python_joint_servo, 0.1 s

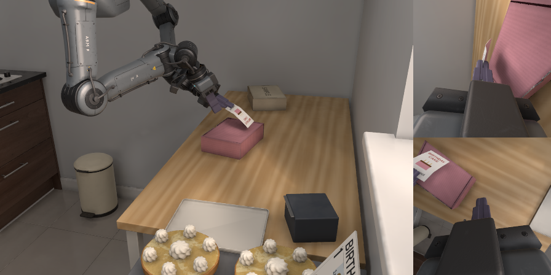R joints -7 13 -47 120 51 -78 -21, 377 -66 223, 44 14 -89, 30 -95 0, 0. L joints 32 47 -106 99 48 -23 -40, 433 148 156, 83 -36 -43, -39 18 -91, 0. Torso joints 696. Base. Camera 355 -1302 648, -1 92 -39, 100 0 -2
right.servo_j([-0.114, 0.225, -0.813, 2.091, 0.898, -1.354, -0.375])
right.gripper.move(0.000)
left.servo_j([0.564, 0.816, -1.852, 1.736, 0.842, -0.403, -0.690])
left.gripper.move(0.000)
torso.move(0.696)
base.move(0.000, 0.000, 0.000)

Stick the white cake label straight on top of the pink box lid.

right.servo_j([-0.145, 0.100, -0.762, 1.975, 0.763, -1.245, -0.375])
left.servo_j([0.580, 0.853, -1.880, 1.752, 0.805, -0.325, -0.684])
